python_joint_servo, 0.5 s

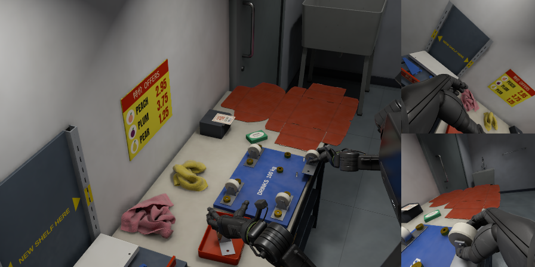R joints -49 12 22 130 -35 -59 142, 252 -484 89, 75 -29 -60, -37 -93 0, 26, tips 12 18 105, 20 56 106, 5 57 105, -8 36 47, -18 35 43. L joints 36 29 -10 107 69 -66 73, 576 125 383, 6 -97 -22, -97 -11 22, 81, tips 13 10 103, 18 -89 104, 3 -89 105, -11 -90 102, -24 -88 86. Torso joints 789. Base. Camera 552 1045 1249, 8 -82 -56, -100 -7 -4
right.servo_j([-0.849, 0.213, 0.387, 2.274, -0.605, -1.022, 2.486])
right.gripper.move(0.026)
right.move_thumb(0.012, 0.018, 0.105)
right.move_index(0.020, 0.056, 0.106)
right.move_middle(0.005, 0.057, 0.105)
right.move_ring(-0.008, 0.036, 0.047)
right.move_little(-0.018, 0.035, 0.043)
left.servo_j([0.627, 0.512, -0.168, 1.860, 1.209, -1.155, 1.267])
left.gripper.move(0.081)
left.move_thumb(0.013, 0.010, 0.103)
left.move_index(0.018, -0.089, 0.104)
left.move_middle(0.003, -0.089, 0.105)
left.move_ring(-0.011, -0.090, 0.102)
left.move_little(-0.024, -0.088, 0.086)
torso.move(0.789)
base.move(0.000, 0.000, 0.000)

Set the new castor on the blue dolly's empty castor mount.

right.servo_j([-0.839, 0.207, 0.385, 2.261, -0.609, -1.022, 2.487])
right.gripper.move(0.010)
right.move_thumb(0.016, 0.043, 0.097)
right.move_index(0.018, 0.043, 0.102)
right.move_middle(0.005, 0.046, 0.100)
left.servo_j([0.625, 0.513, -0.167, 1.861, 1.209, -1.155, 1.267])
